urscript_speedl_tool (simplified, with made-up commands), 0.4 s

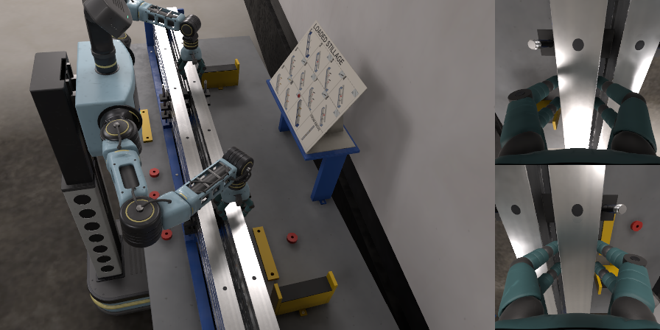R 36 1016 735, 0 100 0, 96 0 27, 43, tips 19 -29 130, 19 30 131, -19 30 131, -19 -29 131. L -158 1018 1438, 0 100 0, -96 0 -27, 43, tips 19 30 130, 19 -30 131, -19 -30 131, -19 30 131. Base. Camera 1265, 6 74 67, 100 -8 0

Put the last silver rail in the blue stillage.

right: speedl(in_tool([0.001, -0.002, 0.056, 0.00, 0.00, 0.00]), a=5)
right: rq_move(191)
right: set_thumb([0.000, 0.000, 0.000])
right: set_index([0.000, 0.000, 0.000])
right: set_middle([0.000, 0.000, 0.000])
right: set_ring([0.000, 0.000, 0.000])
left: speedl(in_tool([0.001, 0.000, 0.054, 0.00, 0.01, 0.01]), a=5)
left: rq_move(190)
left: set_thumb([0.000, 0.000, 0.000])
left: set_index([0.000, 0.000, 0.000])
left: set_middle([0.000, 0.000, 0.000])
left: set_ring([0.000, 0.000, 0.000])
set_base([0.000, 0.000, 0.000])
